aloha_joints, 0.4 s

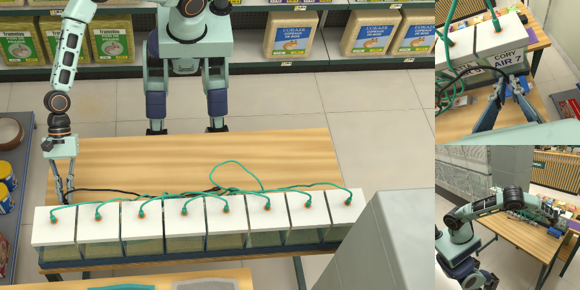R joints 65 58 36 81 16 17 -67, 655 -397 929, 71 1 -71, 1 -100 -1, 12. Torso joints 373. Camera 1407 -89 2280, -56 10 -82, 9 99 6
[1.141, 1.019, 0.631, 1.412, 0.279, 0.294, -1.171, 0.09, 0.373]

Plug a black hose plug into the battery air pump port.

[1.144, 1.031, 0.636, 1.412, 0.276, 0.283, -1.178, 0.00, 0.373]
